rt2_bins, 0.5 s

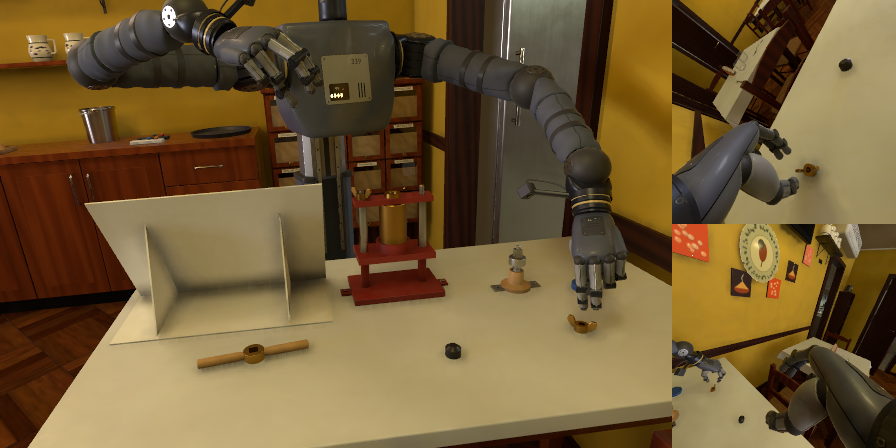R 526 -248 435, 21 54 -81, 93 15 34, 59, tips 15 10 124, 24 84 125, 6 84 125, -10 40 66, -22 39 60. L 707 174 72, 9 11 -99, -71 70 1, 34, tips 15 -22 125, 23 -71 126, 6 -71 125, -10 -40 66, -21 -39 60. Camera 1201 -457 465, -89 33 -33, 37 93 -6

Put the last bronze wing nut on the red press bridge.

0 128 128 128 128 128 128 98 128 128 128 128 128 128 128 128 128 128 128 128 128 128 128 128 128 123 128 128 128 164 128 128 128 128 128 128 128 128 128 128 128 128 128 128 128
